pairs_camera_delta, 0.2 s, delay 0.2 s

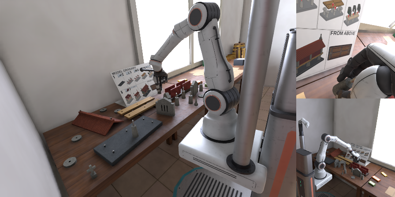R 90 -77 1175, 13 90 42, 18 -44 88, 17, tips 21 46 177, 35 83 179, 9 85 178, -14 58 81, -31 59 74. Base. Camera 1255, -13 -92 -38

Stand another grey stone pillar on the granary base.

position x=-47 y=+7 z=-73 rotation rx=-0.2 ry=+0.1 rz=-0.1 grip=-15 thumb thumb_x=+3 thumb_y=+26 thumb_z=-9 index index_x=-3 index_y=-13 index_z=-4 middle middle_x=+0 middle_y=-12 middle_z=-5 ring ring_x=-1 ring_y=+2 ring_z=-2 little little_x=+0 little_y=+0 little_z=+0 | base forward=+0 left=+0 turn_left=+0.0
